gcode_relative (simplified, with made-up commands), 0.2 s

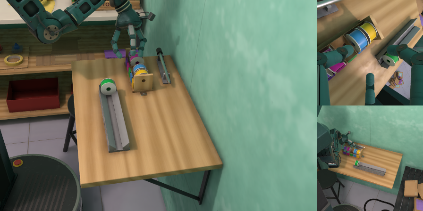R 472 166 956, 16 -60 -78, -74 -60 31, 70, tips 0 -43 153, 38 22 153, -38 22 152. Base. Camera 550 -903 1610, 3 77 -64, 100 3 8

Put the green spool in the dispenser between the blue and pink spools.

G91 G1 X-20.0 Y-38.1 Z3.9 A-3.5 B-1.0 C0.2 S69.9
